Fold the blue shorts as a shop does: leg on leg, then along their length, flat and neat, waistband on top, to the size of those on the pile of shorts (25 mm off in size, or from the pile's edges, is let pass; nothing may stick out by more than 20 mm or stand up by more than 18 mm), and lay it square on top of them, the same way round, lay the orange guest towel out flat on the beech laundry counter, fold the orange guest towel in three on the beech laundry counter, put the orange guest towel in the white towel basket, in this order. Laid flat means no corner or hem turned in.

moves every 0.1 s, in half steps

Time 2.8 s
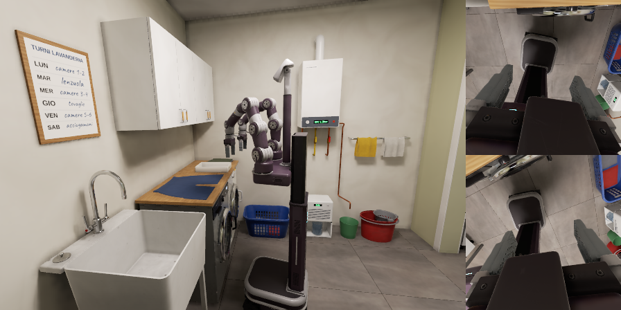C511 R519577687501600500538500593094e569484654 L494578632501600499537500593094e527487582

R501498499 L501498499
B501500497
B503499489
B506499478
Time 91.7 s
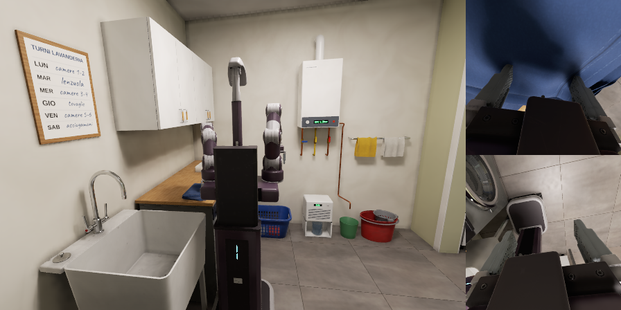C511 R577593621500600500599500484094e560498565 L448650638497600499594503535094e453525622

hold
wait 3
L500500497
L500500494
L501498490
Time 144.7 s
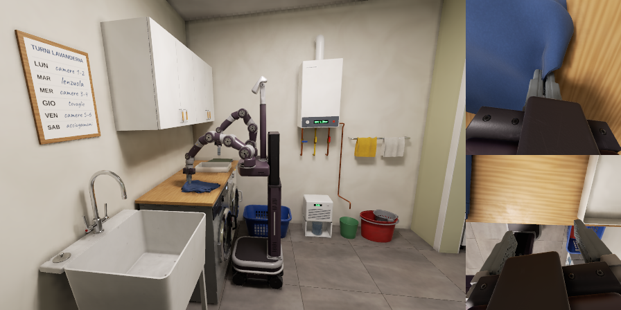C511 R463596746492600500492499600094e523500734 L402645675493598484403497524007e456544664

R466514469501472511500 L497522500501510501500
R464514468499472510500 L500516500499508501503
R464514468499472510500 L500508500500506500500
R463516470499470513500 L501504499500502500509
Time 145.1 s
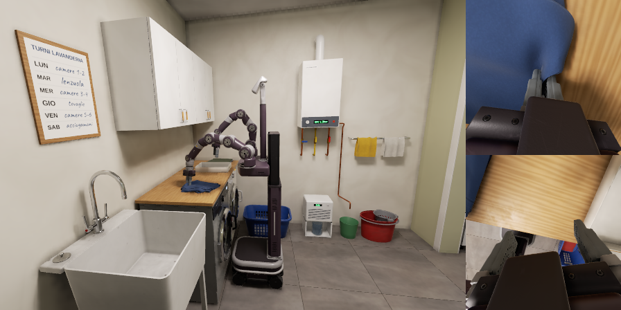C511 R455600740486599498472498596094e519501733 L401648675492598484405497530010e455547664

R464516471498470511500 L501502499
R466518472495472512497 L503500500500500500514
R465518474492472512500 L501496499
R463520472492470512497 L503494497500500500515
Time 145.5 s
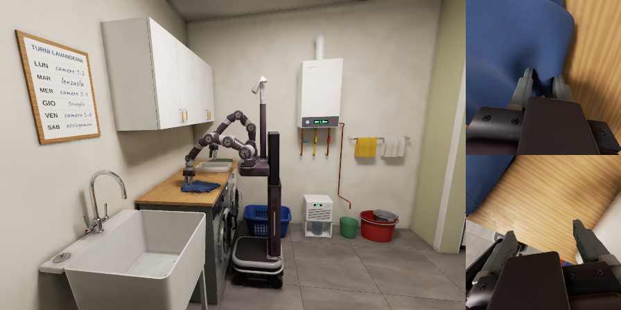C511 R447604734479597492453498588091e513504733 L401648675492598484405497530033e455547664

R462522471494472510500 L503492497
R462524471494472510500 L503488494500500500505
R462524471491470510500 L501478493
R462522471492470512497 L501470490501500501506
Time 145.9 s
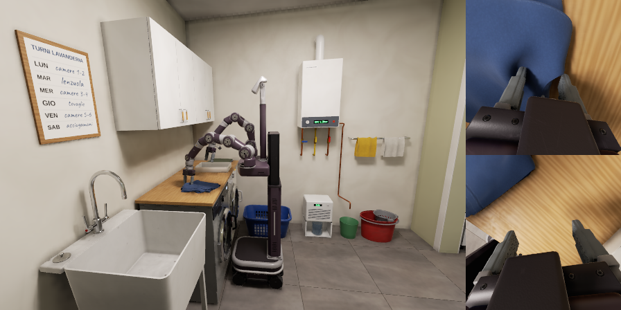C511 R439609728476595482435498576088e505508733 L401646674492598484405497530053e455545663

R463522472492472512500 L501460487
R466522472492472512500 L502454483500500500506
R469520472492476509500 L502454480
R467520471491478508496 L500458479
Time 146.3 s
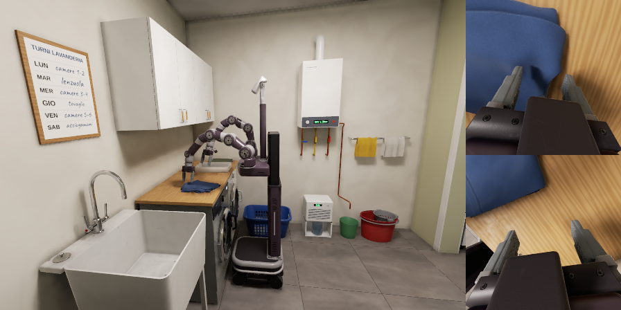C511 R431614723474593472422497562085e498514734 L401638671491598485405496530065e457538661

R467522468489480506500 L499466475
R467524468489482506500 L500474470499500499505
R469524469491482508500 L498476463
R470522471491480508496 L498476460
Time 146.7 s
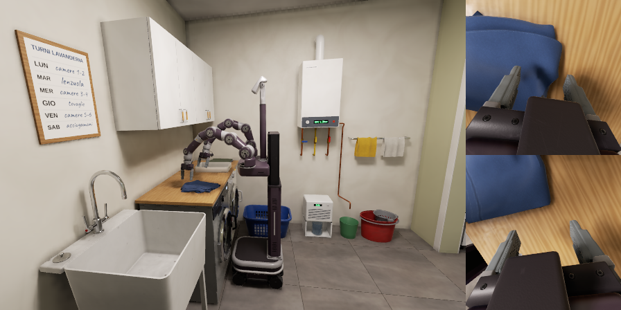C511 R424620716476589462414498551081e490522734 L400632665491598484405496530070e459534657

R473520470489480506500 L498478460
R476518473489482506500 L498482463500500500505
R479514479491482508500 L500484467
R483510483492482506500 L500486473
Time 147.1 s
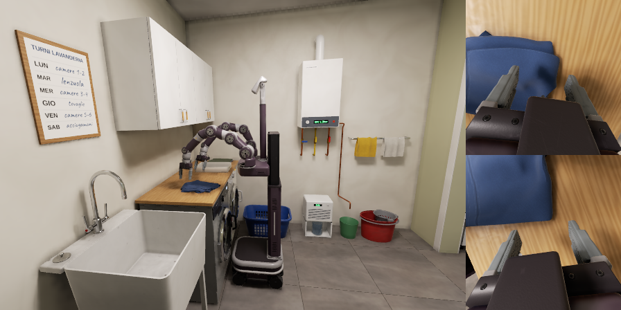C511 R418624711478586453408497538077e484529734 L399628657491598485405496530075e459531653

R491504489493488505500
R498500496496496502497 L501496496
hold
hold
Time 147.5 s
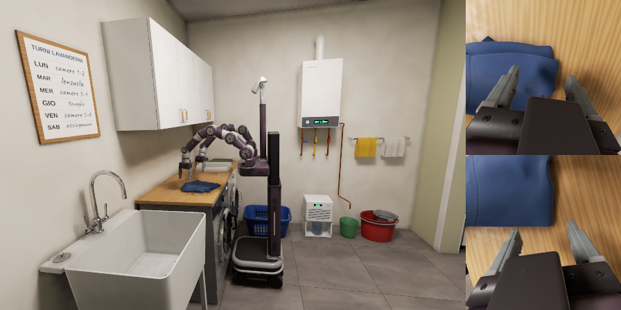C511 R417625709480584449406497533074e482531735 L399627655491598485405496530075e459530651

hold
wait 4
R501500499 L504498501
hold
Re483480501
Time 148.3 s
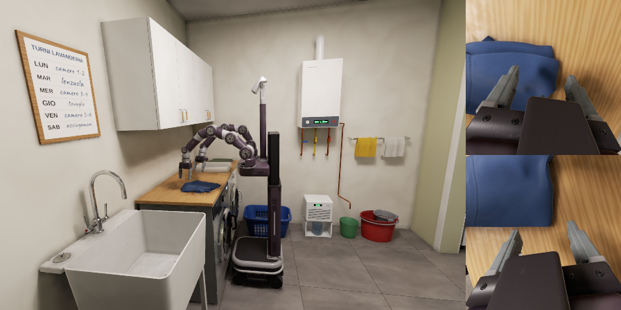C511 R417625709479584449406497533074e482531734 L399627656491598484405497530075e459530652

R503498500
R501498499500500500497 L500500500500500500497
R498504493499504499500 L499504501499500499500
R495514485497506497496 L495512503500502497497
R492520479497508495500 L490518505498502496500
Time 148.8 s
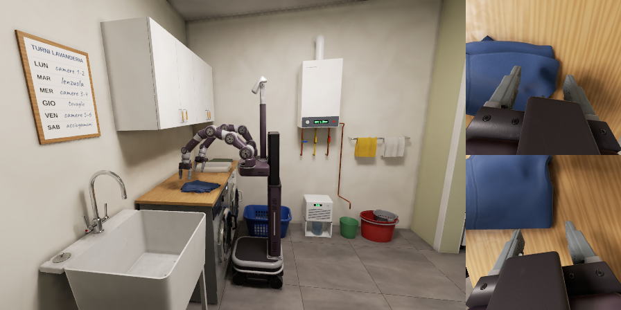C511 R416626708479583449406498535067e481533734 L399629656493598484405498531069e458532652

R487522475497510495496 L486522506498502496497
R487526475496510496500 L488522508498502496500
R486528474496508496496 L488524508498504496497
R487526475496508496500 L488524508
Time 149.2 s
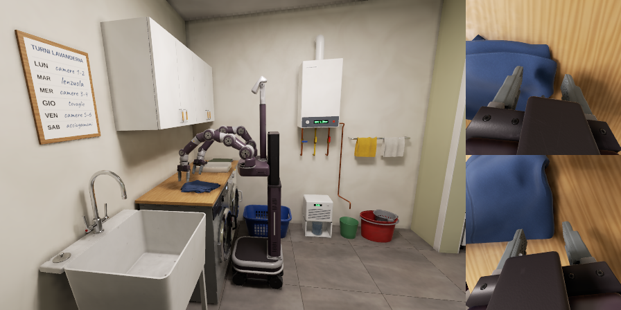C511 R413631703479583448409503541059e477538731 L396633657496598483405501532063e454539654

R487526478496508496497 L489526506500502497497
R492524482496510496500 L493524505498502496500
R495522485496510496500 L497522503498504496500
R498520490497506497500 L499520501
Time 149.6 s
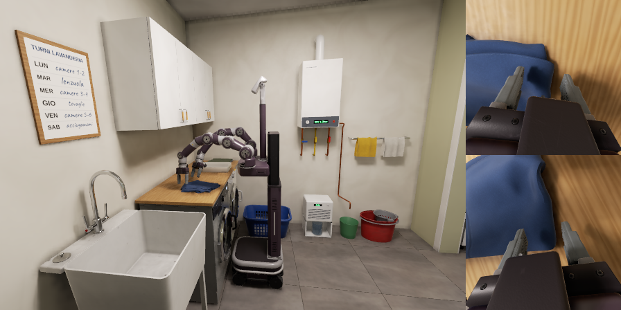C511 R411638698479582447412508547056e474543730 L393639659499598482406505534060e451546655

R498520496499502499500 L501518501
R500518497499500499500 L501518501500500500500
R500518497499500499497 L503518500
R501518499499500499500 L503518500
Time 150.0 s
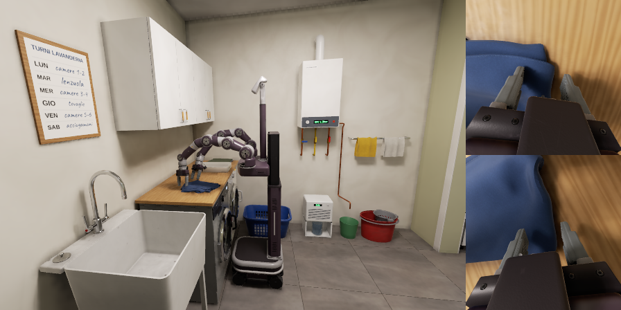C511 R410642697480582446413510547053e472547729 L393644659500598482406506535060e450550655

R501516499 L501516499500500500497
R503514497499500499500 L503516500
R500512497 L503514500
R501510499 L503512500499500499500
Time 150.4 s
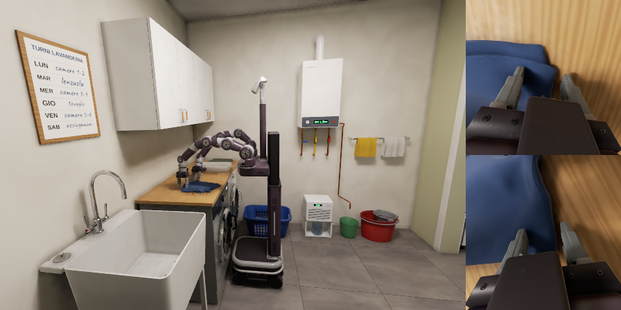C511 R410646697481582445413511547053e471550729 L393647659500598482406506535060e450552655

R501508499499500499500 L503510500499500499497
hold
hold
hold
hold
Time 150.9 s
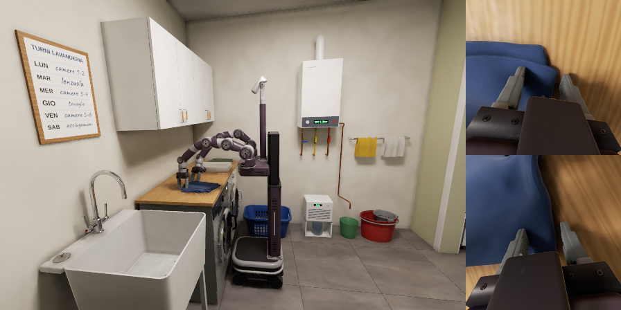C511 R410647697481581445413512547053e471551729 L393649659501598481406507535057e449554655

hold
R503500500
R503502500 L501502499
hold
hold
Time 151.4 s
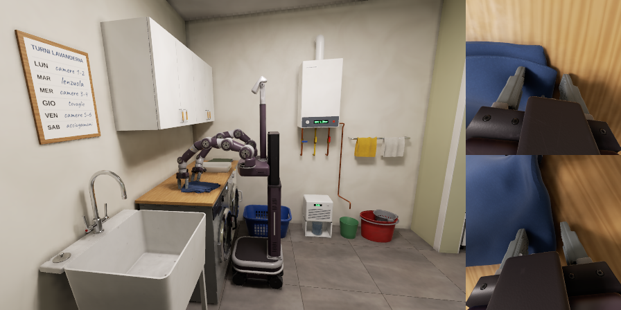C511 R410647697481581445413512547053e471552729 L393649659501598481406507535057e449554655

R501500501 L501500501
L501502501
L503502500
R501500499
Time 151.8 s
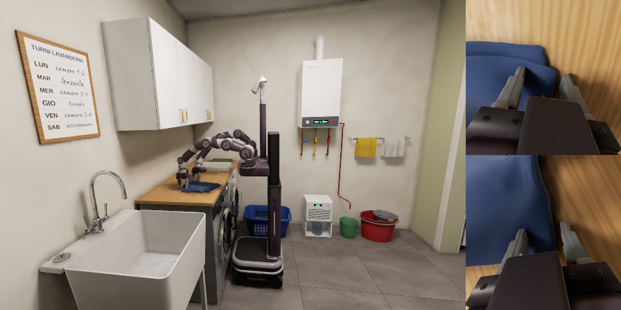C511 R410648697482581445413512547053e470552729 L393649659501598481406507535057e449555655

R501502499 L503502500
hold
R503500500500500500494 L503502500500500500494
R506498500 L507502498
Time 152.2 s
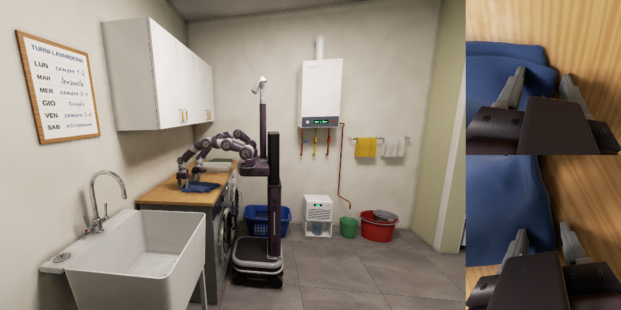C511 R410648697482581445413512547047e470552729 L393650659501598481406507535053e449555655

R507498498501500501494 L508502497501500501492
R508500497 L510500498
R508502497500500500492 L508500497500500500490
R508502497 L510502498
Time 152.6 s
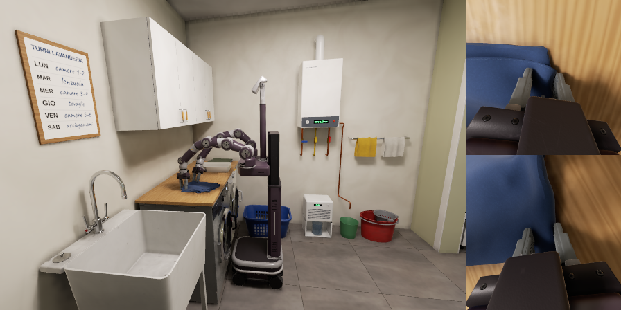C511 R411648696481581445413512547034e471552729 L394650658501598481406507535035e449553655

R508500497500500500495 L510502498500500500497
R508500497 L511502497
R508502497500500500494 L511502497500498500491
R510502495 L511502497
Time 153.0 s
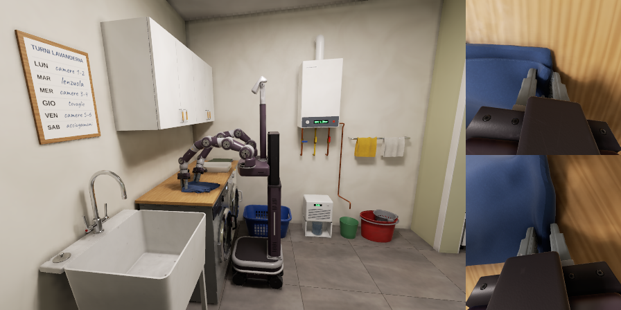C511 R412648696481581445413512547024e471551729 L396650658501598481406507534024e450552655

R510500495500500500493 L508502497500500500495
R510502495 L510502498
R510504495500500500493 L511504497500500500492
R510502495 L511504497
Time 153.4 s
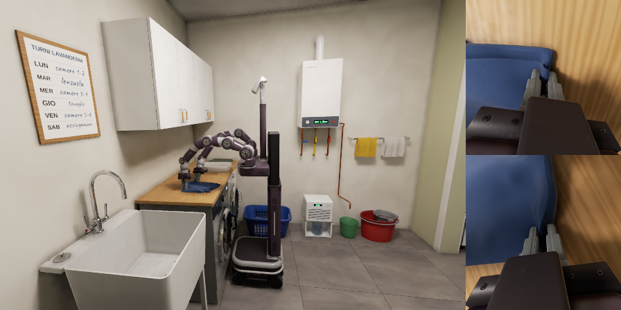C511 R413648695481581445413511548014e472550728 L397650657500598481406507534013e450551655

R510502495500500500493 L511504497500500500495
R510504495501500499493 L512504495
R507504495501500499494 L510504495500500500495
R505504497499500499494 L508504497500500500495
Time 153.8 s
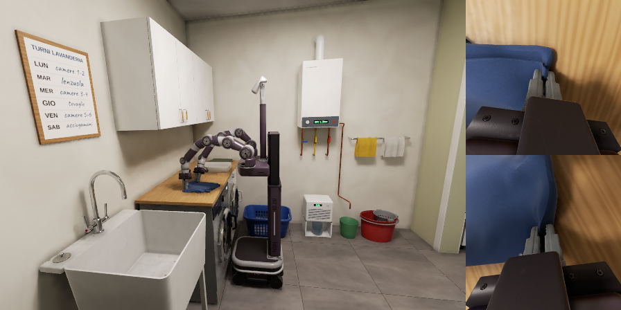C511 R414648695481581445413511548010e473550728 L398649657500598482406506534007e451549654

R504504498499498499495 L505504497
R504504498500500500495
R503504497501500499495
hold
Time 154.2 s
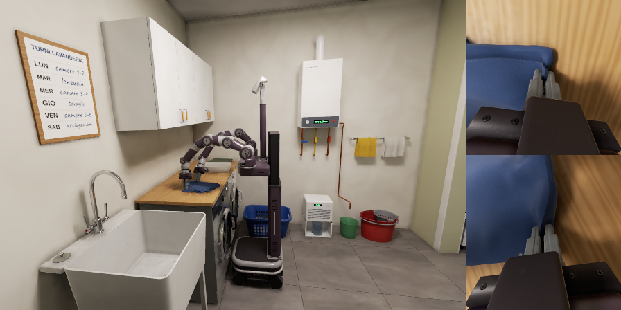C511 R415648694481581445413512547008e473550728 L399649657500598482406506534007e451549654

R503504500
R503502500 L504504498
hold
hold
R505494497502498504500 L505494497501502501500
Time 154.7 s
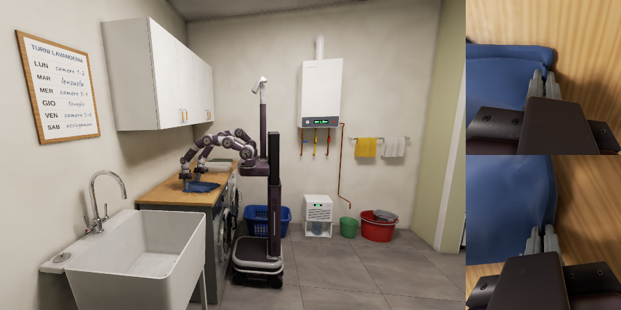C511 R415647694481581445413512547008e473549728 L399649657500598482406506534007e451549654

R508484497505494510500 L510484495502502504500
R511474497506492511500 L514476494502502507500
R514468496505494510500 L515470495503502508500
R514462496503494511500 L517462496503500508500
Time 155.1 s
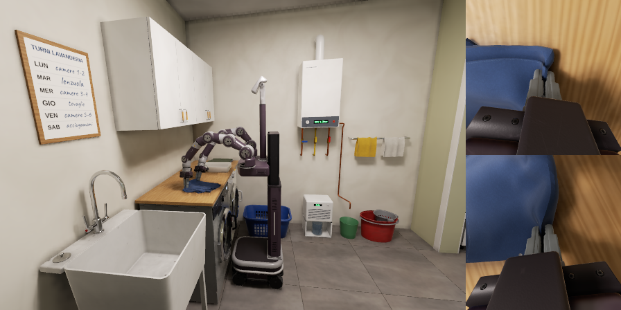C511 R416643694478582447410504544008e476544727 L401645656495599483407501536007e454542653

R517462496505492510500 L517460496502500507500
R514460496505492510500 L517458496502502507500
R515458495505494510500 L518458495502502507500
R517456496505494510500 L519456493503502508500
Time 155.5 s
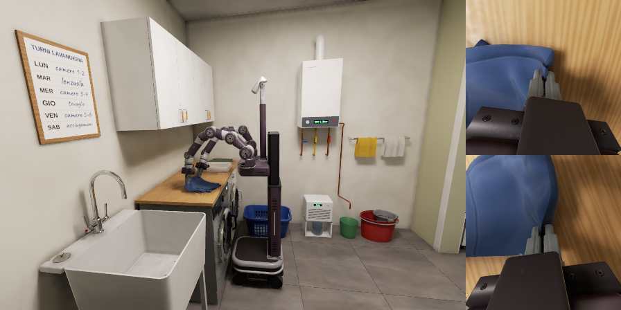C511 R419635693474582448408496540008e482537726 L404637655489598485407495536006e459532652

R520456496505492510500 L522456493505500507500
R521454495503494511500 L524454492502498507500
R522454493503496511500 L525452493502498507500
R526450491503496508500 L529450491503498508500
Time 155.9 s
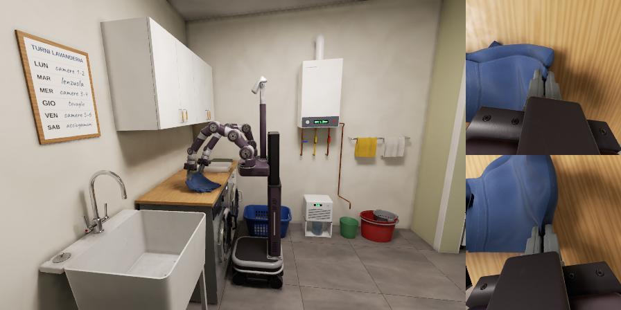C511 R423626692470581450407488536007e489530725 L408628653484598487407489536006e466523650

R529446491503496508500 L533446490503496508500
R531444490503494508500 L535444488503496508500
R533442490503494508500 L539442486503496508500
R533444490503496508500 L539444486503496508500
